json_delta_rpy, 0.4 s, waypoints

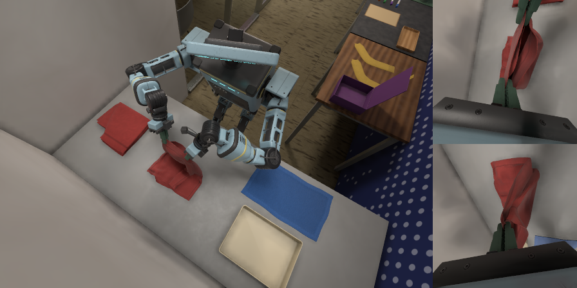R 553 -75 1070, 36 32 -87, -92 1 -38, 3. L 560 66 1079, 37 -32 -87, -92 2 -40, 3. Base. Camera 777 324 1907, -37 -21 -90, -55 83 4

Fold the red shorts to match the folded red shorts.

{"right": {"position": {"x": -0.7, "y": -0.4, "z": -33.4}, "rotation": {"roll": -0.1, "pitch": -0.4, "yaw": -0.1}, "grip": 0.04}, "left": {"position": {"x": -1.3, "y": 0.2, "z": -34.5}, "rotation": {"roll": 0.1, "pitch": 0.0, "yaw": -0.1}, "grip": 0.00}, "base": {"forward": 0.0, "left": -0.1, "turn_left": 0.0}}
